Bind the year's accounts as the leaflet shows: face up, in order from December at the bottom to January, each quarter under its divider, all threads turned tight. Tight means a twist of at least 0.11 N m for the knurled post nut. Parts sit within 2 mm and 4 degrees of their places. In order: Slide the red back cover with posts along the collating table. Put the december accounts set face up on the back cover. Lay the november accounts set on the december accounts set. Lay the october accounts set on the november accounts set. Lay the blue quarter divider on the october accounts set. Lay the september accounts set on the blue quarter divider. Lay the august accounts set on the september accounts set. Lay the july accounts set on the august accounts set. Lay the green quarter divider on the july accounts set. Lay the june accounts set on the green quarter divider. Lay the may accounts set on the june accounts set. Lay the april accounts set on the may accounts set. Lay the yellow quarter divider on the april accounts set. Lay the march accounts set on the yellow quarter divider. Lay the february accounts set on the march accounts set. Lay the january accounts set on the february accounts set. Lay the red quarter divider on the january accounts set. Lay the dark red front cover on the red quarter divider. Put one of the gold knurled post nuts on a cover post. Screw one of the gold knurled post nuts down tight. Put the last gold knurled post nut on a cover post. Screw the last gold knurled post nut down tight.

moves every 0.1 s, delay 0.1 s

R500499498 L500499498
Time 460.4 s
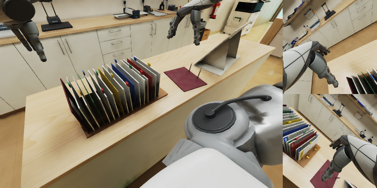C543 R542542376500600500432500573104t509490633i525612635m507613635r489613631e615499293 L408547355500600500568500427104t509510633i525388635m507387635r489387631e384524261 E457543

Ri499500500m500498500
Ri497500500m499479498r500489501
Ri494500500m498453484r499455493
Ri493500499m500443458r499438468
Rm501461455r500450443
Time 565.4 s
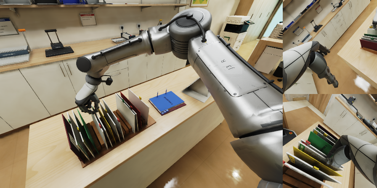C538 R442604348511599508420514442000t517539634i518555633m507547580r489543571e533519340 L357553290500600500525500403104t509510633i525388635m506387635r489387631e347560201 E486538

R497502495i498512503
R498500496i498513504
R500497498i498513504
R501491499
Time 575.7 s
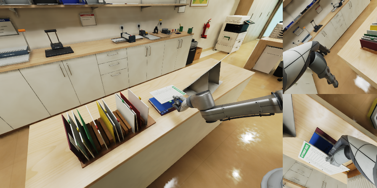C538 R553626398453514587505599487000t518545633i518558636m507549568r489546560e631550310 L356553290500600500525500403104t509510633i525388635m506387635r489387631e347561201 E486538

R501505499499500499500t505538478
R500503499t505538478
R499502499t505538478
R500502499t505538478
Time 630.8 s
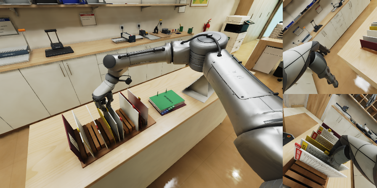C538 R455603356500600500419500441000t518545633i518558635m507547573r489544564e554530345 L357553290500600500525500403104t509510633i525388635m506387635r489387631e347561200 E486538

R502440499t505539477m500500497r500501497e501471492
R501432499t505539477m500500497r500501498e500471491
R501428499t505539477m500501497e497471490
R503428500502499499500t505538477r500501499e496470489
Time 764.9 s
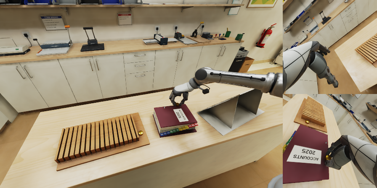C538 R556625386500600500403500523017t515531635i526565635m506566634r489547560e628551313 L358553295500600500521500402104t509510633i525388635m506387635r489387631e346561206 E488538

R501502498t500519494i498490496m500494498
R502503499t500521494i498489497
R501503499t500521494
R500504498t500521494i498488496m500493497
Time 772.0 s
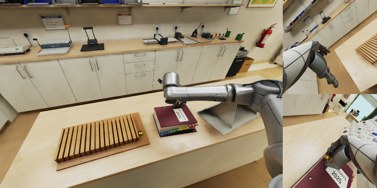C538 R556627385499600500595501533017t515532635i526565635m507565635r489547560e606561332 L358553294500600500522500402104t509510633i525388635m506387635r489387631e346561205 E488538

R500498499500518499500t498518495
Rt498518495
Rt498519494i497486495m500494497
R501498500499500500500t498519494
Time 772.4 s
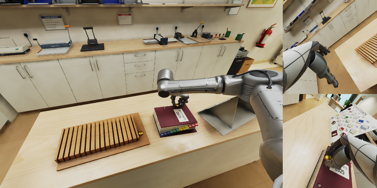C538 R556627385500600500599500511017t515532634i526565635m507565635r489547560e602558334 L358553294500600500521500402104t509510633i525388635m506387635r489387631e346561205 E488538

Rt498519494m500494498
Rt498519494
Rt499515496i498489497m500496499
Rt499505499i499496499m500498499e497495502
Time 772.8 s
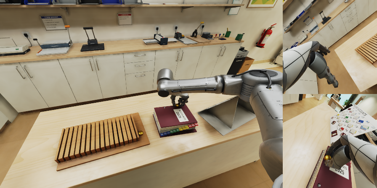C538 R556627385500600500599500510017t515532634i526565635m507565635r489547560e602558334 L358553294500600500521500402104t509510633i525388635m506387635r489387631e346561205 E488538

R500497500500498500500t500499500i500500499m500500499e497490502
R499494499500488500500i500501500e503484499
R498491499500475501500t500499500m500501500e513484494
R499491498500459501500i500501500e524487485
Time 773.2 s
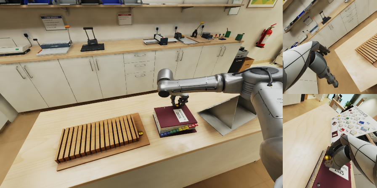C538 R555625385500600500596500528020t515531635i527567636m507568635r489547560e604552333 L358553294500600500521500402104t509510633i525388635m506387635r489387631e346561205 E488538

R500492498500448501500t500497500i500502500m500502500
R502497498500442501500t499494500i500508500m500506500r500499503
R503498499500441501500t499496500i499507500m500507500r500497506
R503500498501442501500r500497507
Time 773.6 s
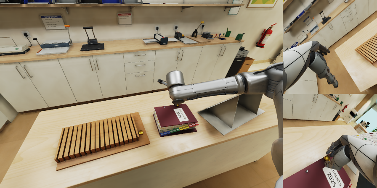C538 R555622385501600499557501582029t515526635i526572636m507572635r489546562e619548322 L358552294500600500521500402104t509510633i525388635m506387635r489387631e346560206 E488538

R502500498501444501500r500498506
R502500498500446501500r500500505e525486471
R502500499500449502500r500500503
R502499500500453502500
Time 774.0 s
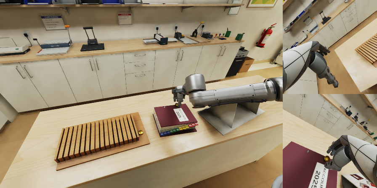C538 R555623385502600499473501596033t514525635i525575636m507575635r489544571e630543310 L358553295500600500521500402104t509510633i525388635m506387635r489387631e346561206 E488538

R503500499500456502500
R502498500500462502500t500501499
R502498501500468502500
R502499501500470501500e486482512
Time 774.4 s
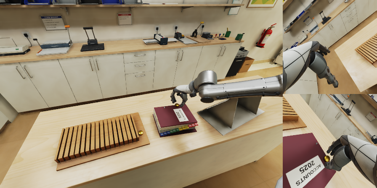C538 R556623385501600500429501570033t515526634i525575636m507575635r489543571e629536309 L358553295500600500521500402104t509510633i525388635m506387635r489387631e346561206 E488538

R502499500499470500500
R500498500499470500500
R499499499499466500500
R499499499499458500500
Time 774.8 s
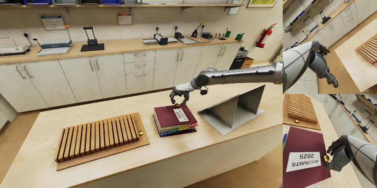C538 R556623385501600501404501527032t515526634i525575636m507575635r489543571e625537314 L358553295500600500521500402104t509510633i525388635m506387635r489387631e346561206 E488538

R500499499498451500500e475524529
R500499499498446500500
R499499500498443500500e458523537
R499500499498441499500
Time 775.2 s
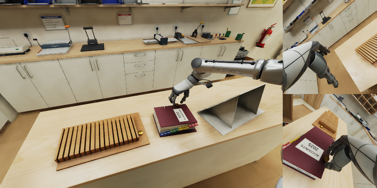C538 R556623385500600502407500463032t515526634i525575636m507575635r489543571e614546326 L358553295500600500521500402104t509510633i525388635m506387635r489387631e346561205 E488538

R499501499499441499500e450515534
R499505498499440499500
R499507498499446498500e457512523
R500509498499457498500e467509516
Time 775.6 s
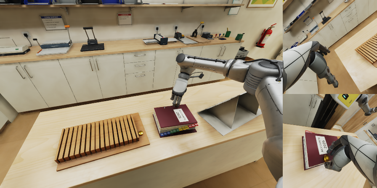C538 R556625385498600501465500406032t515526634i525575636m507575635r489543571e597552336 L358554294500600500521500402104t509510633i525388635m506387635r489387631e346561205 E488538

R501507499499471498500
R501503499499486498500
hold
R502500499
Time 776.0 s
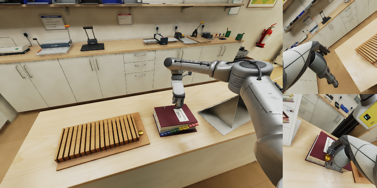C538 R555626385499600500500500400032t515526634i525575636m507575635r489543571e592552339 L358553294500600500522500402104t509510633i525388635m506387635r489387631e346560205 E488538

hold
hold
hold
R502500498
hold
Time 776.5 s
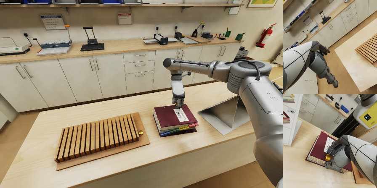C538 R556626385500600500500500400032t515526634i525575636m507575635r489543571e592552339 L358553294500600500521500402104t509510633i525388635m506387635r489387631e346560205 E488538

hold
hold
Rt500502500i500496500m500497500
Rt501505500i500494500m500494500
Rt501508501i500494500m500494500
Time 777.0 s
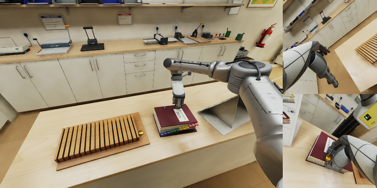C538 R556626385500600500500500400027t515529634i526571636m507572635r489543571e592553339 L358553294500600500521500402104t509510633i525388635m506387635r489387631e346561205 E488538

Rt501508501i500494500m500495500
Rt501503500i500495500m500495500
Rt500505498i499497499m500498499
Rt501513495i499494497m500495497r500500497
Rt502520493i499491496m500493496
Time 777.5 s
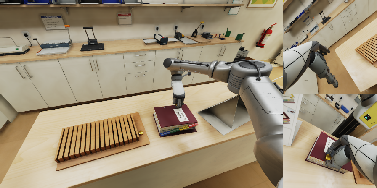C538 R556626385500600500500500400019t516533634i525567635m507568635r489544570e592553339 L358553294500600500521500402104t509510633i525388635m506387635r489387631e346560205 E488538

R501499499500505500500t502519494i499491497m499492497r500500497
R501499499501516500500t501519494i498490497r500500497
R501499499501529500500t501519494r500500497
R501499499500541500500t501518494m500492497r500500497e521497490 Le499498501
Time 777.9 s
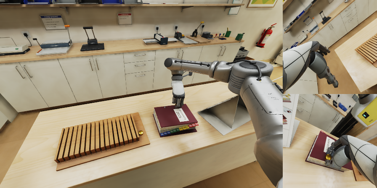C538 R556626385500600500485500401017t516534634i526567635m506567635r489544566e596553337 L358553294500600500521500402104t509510633i525388635m506387635r489387631e346561205 E488538

R501499499500549501500t501519494r500501497
R501499499500553501500t501519494r500501497e536493480
R501499499501553501500t501519494r500501497
R501499499501552501500t501519494r500501498e538486473
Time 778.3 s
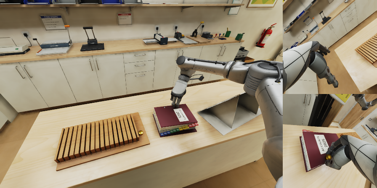C538 R556627385501600500425501434017t516534634i526567635m507567635r489545562e609549329 L358553294500600500521500402104t509510633i525388635m506387635r489387631e346561205 E488538

R501499499501551501500t501519494
R500499499501549501500t501519494r499502499
R500499499501546501500t501519494e525480474
R500499499501543501500t501519494
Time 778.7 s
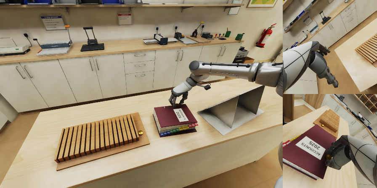C538 R556627385502600499400502508017t516534634i526567635m507567635r489547560e622542319 L358553295500600500521500402104t509510633i525388635m506387635r489387631e346561206 E488538

R500499500501539501500t501519494e510476485
R500499500502533501500t501519494
R500499500502528501500t501519494
R500499499501526501500t501519494e507497491
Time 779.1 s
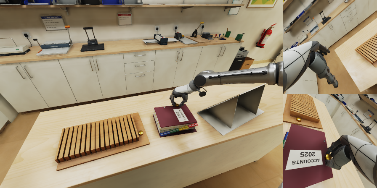C538 R556627386501600500416501554017t516533634i526567635m507566634r488547560e625534314 L358553295500600500521500402104t509510633i525388635m506387635r489387631e346561206 E488538

R499499499500527501500t501519494
R499499499501529501500t501519494
R500499499501531500500t501519493
R500499499501534500500t501520493
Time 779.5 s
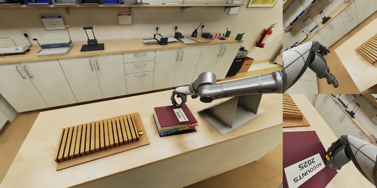C538 R556627385501600499440501580017t516533634i525567635m506566634r488547560e629539310 L358553295500600500521500402104t509510633i525388635m506387635r489387631e346561206 E488538

R500499500501537500500t501519493
R500498500501540500500t501519494
R500498500501542500500t501520494
R499499501501545500500t501520494
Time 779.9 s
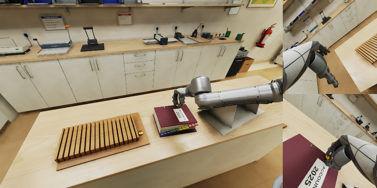C538 R556627385500600499489501599017t516533634i525567635m506566635r488547560e628546313 L358553295500600500521500402104t509510633i525388635m506387635r489387631e346561206 E488538

R499498501500548499500t501520493e472512530
R500498500500550499500t501520494m500494498
R500499500500552499500t501521493e462508533
R500499500499553498500t501520493e459505533
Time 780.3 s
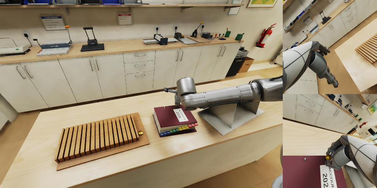C538 R556627385498600500555501584017t516533634i525566635m507566635r488547560e617551324 L358553295500600500521500402104t509510633i525388635m506387635r489387631e346561206 E488538

R500498501499553498500t501520493m500494497
R500498500499549498500t501520493e463508525
R501498500499540499500t501520494i499492498
R501498500499527499500t500520494m500493497e479499512
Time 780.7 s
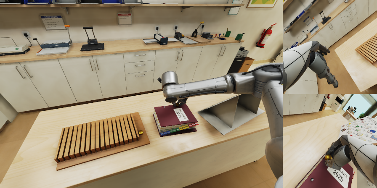C538 R556627385499600501598501522017t516533634i525566635m507567635r488547560e604553333 L358553295500600500521500402104t509510633i525388635m506387635r489387631e346560206 E488538

R501498499499513499500t500520494
Rt500520494
Rt500519494i498491497
Rt500519494
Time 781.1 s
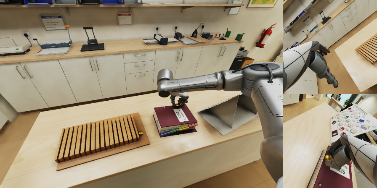C538 R556627385500600501599500511018t516533634i526567635m507567635r488547560e601552335 L358553294500600500521500402104t509510633i525388635m506387635r489387631e346561206 E488538

Rt500511497i499495498m500496498
Rt500501500i500499500m500499500
R501496499499495500500t500499500i500501500m500501500
R501492499499483500500
R500490498499468500500i500501500m500501500
R501491497500454500500t500499500i500501500e528485482
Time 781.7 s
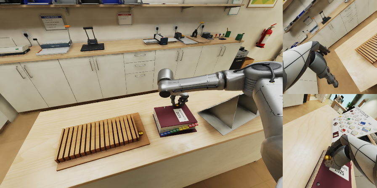C538 R555625385500600500594500534020t515532634i526568636m507569635r488547560e605550332 L358553294500600500521500402104t509510633i525388635m506387635r489387631e346561205 E488538

R502494497500445500500t499496500i500506500m500504500r500499502
R502497498500441501500t499495500i500507500m500506500r501497506
R502499498500441501500r501497507
R503500498500442501500r500498507e537490464
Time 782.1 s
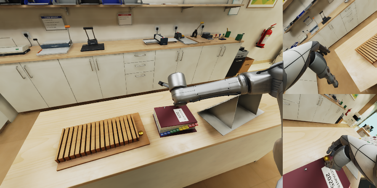C538 R555623385501600499550500587030t515528634i526574636m507574635r489544564e620546321 L358553294500600500521500402104t509510633i525388635m506387635r489387631e346561206 E488538

R502500499500445501500t500499500r500500505
R502499499500448501500r500500503
R502499499500451502500e515486480
R503499499500454502500r500500501
